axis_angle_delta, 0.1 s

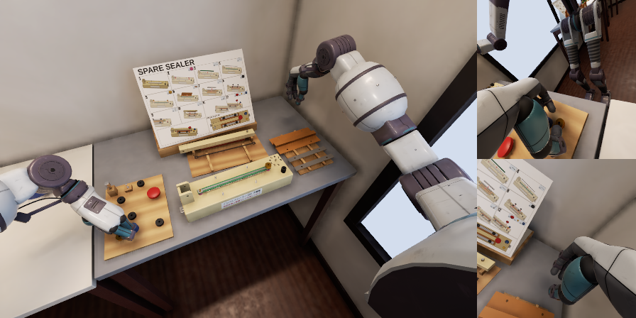R 762 -553 999, 0 0 -100, 99 -11 0, 21, tips 21 37 154, 33 79 154, 9 79 155. L 545 185 853, -1 0 -100, 65 76 -1, 18, tips 24 -31 133, 25 -85 135, 8 -55 93. Base. Head -24 48. Camera 153 -32 1497, 61 -27 -75, -41 -91 0

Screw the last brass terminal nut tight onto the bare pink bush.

right position: 0.0 0.0 0.0; thumb: 0.0 -0.1 0.0; index: 0.0 0.0 0.0; middle: 0.0 0.0 0.0
left position: 0.0 0.0 -1.5; gripper: 1.9; thumb: 0.0 0.0 0.0; index: 0.0 0.0 -0.1; middle: 0.0 0.0 0.0
base: 0.0 0.0 0.0
